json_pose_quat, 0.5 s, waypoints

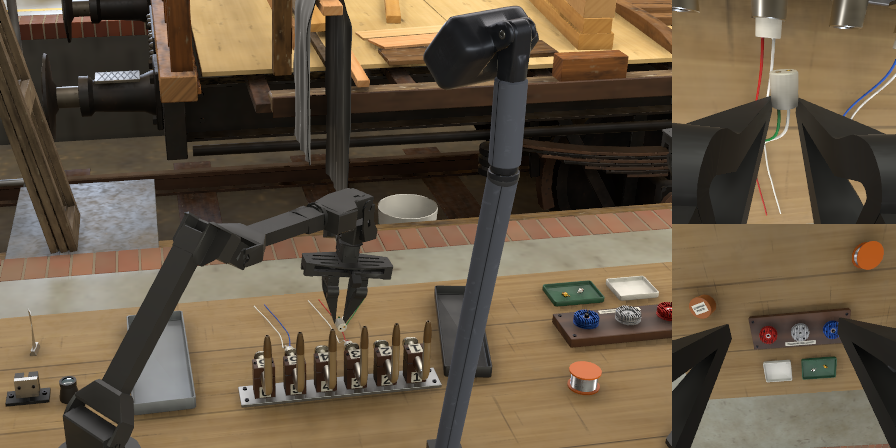R 300 -470 323, -3 0 -100, -3 100 0, 66. L 406 92 79, -7 15 -99, -8 99 15, 15. Camera -1116 296 981, 90 -12 -43, -13 -99 1
{"right": {"position": [0.300, -0.470, 0.323], "rotation": [0.013, 0.013, -1.000, 0.001], "gripper": 0.066}, "left": {"position": [0.406, 0.092, 0.079], "rotation": [0.032, 0.041, -0.996, -0.074], "gripper": 0.015}}

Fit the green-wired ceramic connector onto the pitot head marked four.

{"right": {"rotation": [0.013, 0.012, -1.000, 0.000]}, "left": {"position": [0.403, 0.117, 0.061], "rotation": [0.058, 0.000, -0.975, -0.213], "gripper": 0.011}}
